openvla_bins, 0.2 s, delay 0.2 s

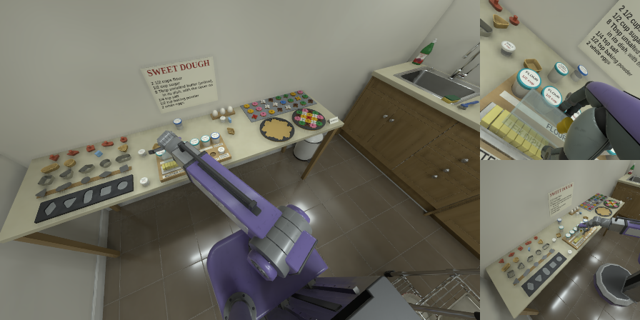R -355 -39 882, 0 60 80, -39 -74 55, 45, tips 15 15 122, 23 75 123, 7 75 123, -8 29 64, -17 31 56. Base. Camera 811, 0 -60 -80

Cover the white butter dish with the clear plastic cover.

124 133 131 128 128 128 83 128 128 128 128 128 128 128 128 128 128 128 128 128 128 128 128 128 128
